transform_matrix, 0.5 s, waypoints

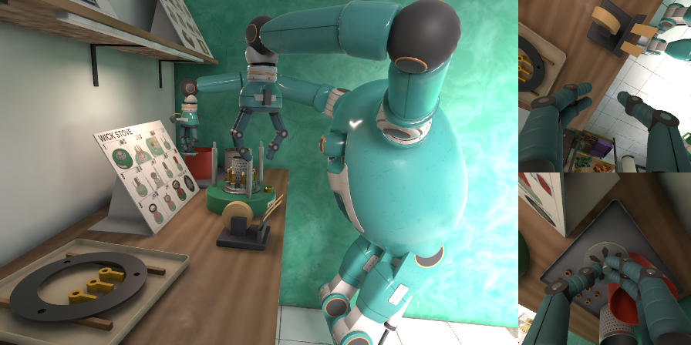R 632 -354 151, 1 -2 -100, 65 -76 2, 3, tips 0 -11 145, 12 9 146, -12 11 147. L 402 288 257, 1 0 -100, -96 -27 -1, 35, tips 0 27 145, 12 -25 146, -12 -25 147. Base. Camera 454 979 386, -8 -97 -24, -100 7 4
right matrix: 0.763 0.646 0.010 0.632 0.646 -0.763 -0.021 -0.354 -0.006 0.023 -1.000 0.151; gripper: 0.003; thumb: 0.000 -0.011 0.145; index: 0.012 0.009 0.146; middle: -0.012 0.011 0.147
left matrix: 0.268 -0.963 0.011 0.402 -0.963 -0.268 0.003 0.288 0.000 -0.011 -1.000 0.257; gripper: 0.035; thumb: 0.000 0.027 0.145; index: 0.012 -0.025 0.146; middle: -0.012 -0.025 0.147
base: 0.000 0.000 0.000

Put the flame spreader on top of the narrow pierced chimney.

right matrix: 0.533 0.846 0.006 0.537 0.846 -0.533 -0.009 -0.324 -0.005 0.010 -1.000 0.199; gripper: 0.000; thumb: 0.000 -0.006 0.143; index: 0.012 0.006 0.145; middle: -0.012 0.005 0.145
left matrix: 0.268 -0.963 0.012 0.402 -0.964 -0.268 0.003 0.287 0.000 -0.012 -1.000 0.257; thumb: 0.000 0.026 0.145; middle: -0.012 -0.026 0.147
